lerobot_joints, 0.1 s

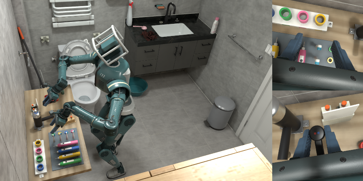R joints 78 21 -84 105 -142 83 77, 538 -11 118, 67 8 -74, 12 -99 0, 28. L joints 94 69 -90 119 64 -69 -128, 510 291 168, 60 -1 -80, -5 -100 -2, 60. Torso joints 410. Base. Camera 467 1479 1492, -30 -70 -65, -94 33 9
{"right_j1.pos": 77.8, "right_j2.pos": 21.1, "right_j3.pos": -84.4, "right_j4.pos": 104.7, "right_j5.pos": -142.2, "right_j6.pos": 83.4, "right_j7.pos": 77.1, "right_grip.pos": 25, "left_j1.pos": 93.7, "left_j2.pos": 69.0, "left_j3.pos": -90.3, "left_j4.pos": 119.4, "left_j5.pos": 63.7, "left_j6.pos": -69.1, "left_j7.pos": -127.7, "left_grip.pos": 54, "t1.pos": 409.9, "forward.pos": 0.0, "left.pos": 0.0, "turn_left.pos": 0.0}

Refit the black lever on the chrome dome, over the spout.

{"right_j1.pos": 81.3, "right_j2.pos": 14.0, "right_j3.pos": -81.3, "right_j4.pos": 99.2, "right_j5.pos": -136.6, "right_j6.pos": 89.1, "right_j7.pos": 77.1, "right_grip.pos": 0, "left_j1.pos": 93.7, "left_j2.pos": 69.0, "left_j3.pos": -90.3, "left_j4.pos": 119.4, "left_j5.pos": 63.7, "left_j6.pos": -69.1, "left_j7.pos": -127.7, "left_grip.pos": 54, "t1.pos": 409.9, "forward.pos": -0.1, "left.pos": 0.1, "turn_left.pos": 0.0}
